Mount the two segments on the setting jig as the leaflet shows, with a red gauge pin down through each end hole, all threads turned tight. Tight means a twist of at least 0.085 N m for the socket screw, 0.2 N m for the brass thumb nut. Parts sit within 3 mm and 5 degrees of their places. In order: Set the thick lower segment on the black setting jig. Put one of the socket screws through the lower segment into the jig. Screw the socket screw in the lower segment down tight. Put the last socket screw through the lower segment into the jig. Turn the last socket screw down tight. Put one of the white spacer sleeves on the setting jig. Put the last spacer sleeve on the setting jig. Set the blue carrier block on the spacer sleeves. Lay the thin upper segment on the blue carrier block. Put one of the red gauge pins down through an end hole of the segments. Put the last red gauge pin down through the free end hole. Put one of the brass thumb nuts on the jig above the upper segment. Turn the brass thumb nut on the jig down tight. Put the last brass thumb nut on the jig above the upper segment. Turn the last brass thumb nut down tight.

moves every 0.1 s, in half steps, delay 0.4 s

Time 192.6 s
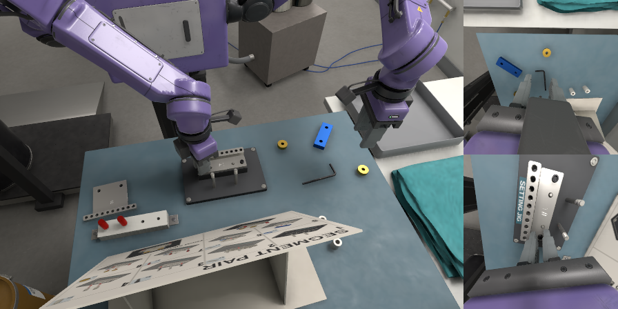C554 R477651345500600500570500428013e408552365 L568630351500600500501500400038e566553432

R500500500500358500500e469556463
R500500500498358500500
R500500500498358498500e475556470
R500500500500360500500
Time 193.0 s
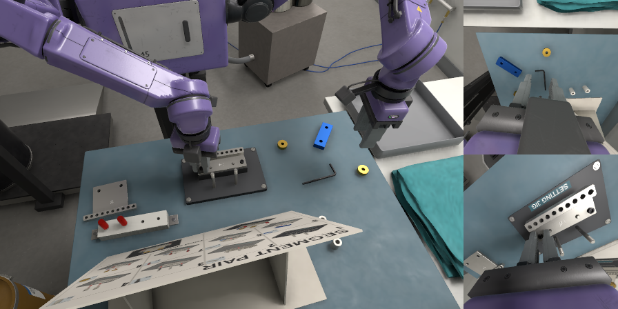C554 R477651346500600500599500516014e401561357 L568630351500600500501500400038e566553432

R500500500500360500500e482556475
R498500500500358500500e482560477
R498500500500358500500
R498500500498358500500e487556484
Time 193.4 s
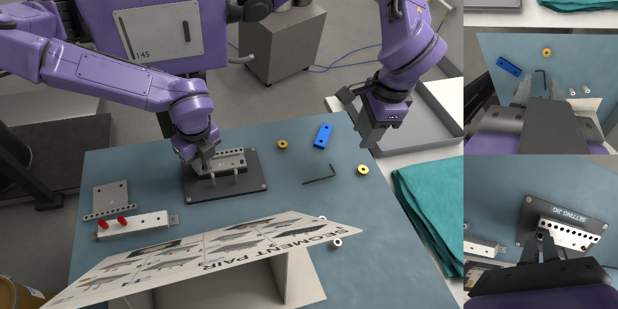C554 R477651346501600500562500579014e397570352 L568630351500600500501500400038e566553432

R500500500498358500500
R500500500500358498500e490556488
R500500500500358500500
R500500500500358500500e492556491
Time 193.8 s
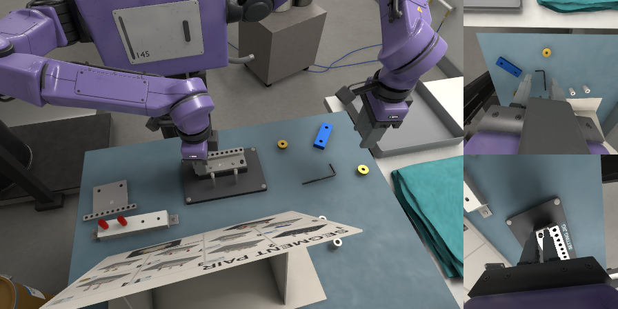C554 R477651345500600500482500598014e394579348 L568630351500600500501500400038e566553432

R500500500498358500500
R500500500500360498500e499552496
R500500500500360500500e498552498 Le498500498
R500500500500358500500
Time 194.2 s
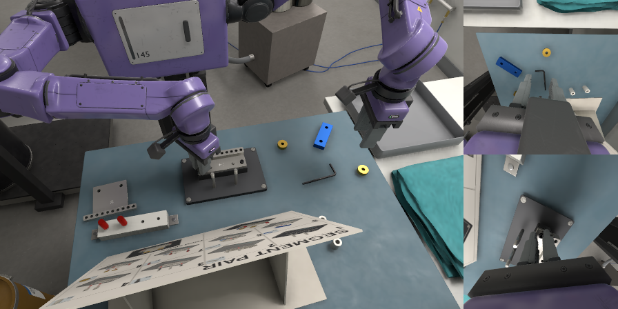C554 R477650345500600500409500542014e393588347 L568630350500600500501500400038e566553432

R500498500498358498500e500550500
R498502500498358498500e500552502
R498500502500358498500e503554504
R500498500500358500500
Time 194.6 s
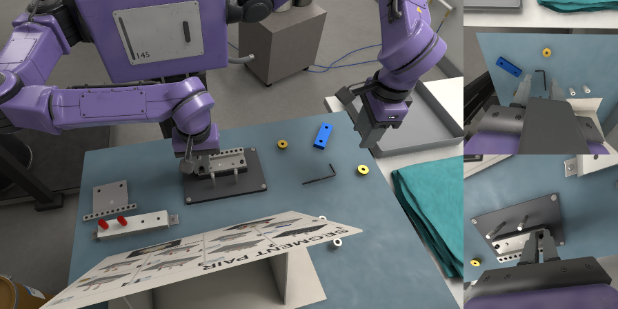C554 R477650345500600500405500470014e393597346 L568630351500600500501500400038e566553432

R500500500500366500500e507548507
R500500500498406500500
hold
R500500500500484500500
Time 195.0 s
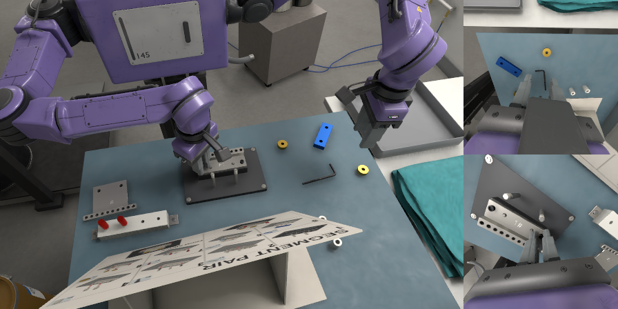C554 R477650345501600500460500408014e393606346 L568630350500600500501500400038e566553432

hold
hold
hold
R500500500500546500486e500488498
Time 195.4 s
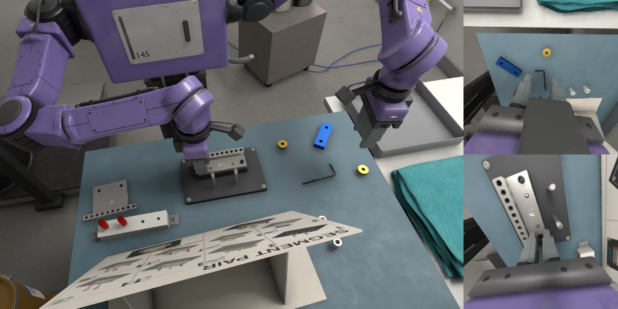C554 R477650345500600500511500401014e394610347 L568630351500600500501500400038e566553432

R500500500500592500500
R500500500500628500500e491454493
R500500500500636500500
R498500500500638500500e497454496
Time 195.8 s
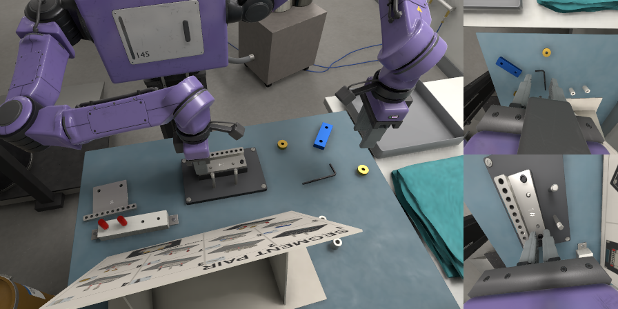C554 R477650346500600501507500400008e394610347 L568630351500600500501500400038e566553432

R498500500500638502500
R500500502500636502500e500454500
R500500502502636502500
R500500502502636500500e500452502
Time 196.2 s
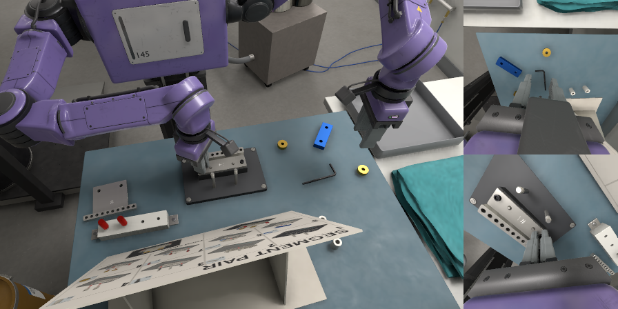C554 R477651345501600500443500418008e393602346 L568630350500600500501500400038e566553431

R500500502502638500500e503450504
R500500502500638500500e505452505
R502500502500638500500
R502500502500638500500e508450509
